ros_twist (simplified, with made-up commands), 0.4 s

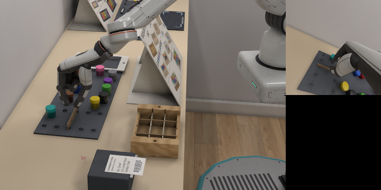R 835 181 78, 13 11 -98, 93 -35 8, 2, tips 22 50 176, 23 83 178, 9 62 105, -14 57 94, -30 55 85. Base. Camera 801 1549 859, -13 -86 -49, -99 13 2

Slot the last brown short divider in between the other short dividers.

twist: {linear: {x: 0.000, y: 0.003, z: -0.047}, angular: {x: 0.00, y: 0.00, z: 0.00}}
gripper: {position: 0.002}
thumb: {thumb_x: 0.000, thumb_y: 0.000, thumb_z: 0.000}
index: {index_x: 0.000, index_y: 0.000, index_z: 0.000}
middle: {middle_x: 0.000, middle_y: 0.000, middle_z: 0.000}
ring: {ring_x: 0.000, ring_y: 0.000, ring_z: 0.000}
little: {little_x: 0.000, little_y: 0.000, little_z: 0.000}
cmd_vel: {linear: {x: 0.000, y: 0.000}, angular: {z: 0.000}}
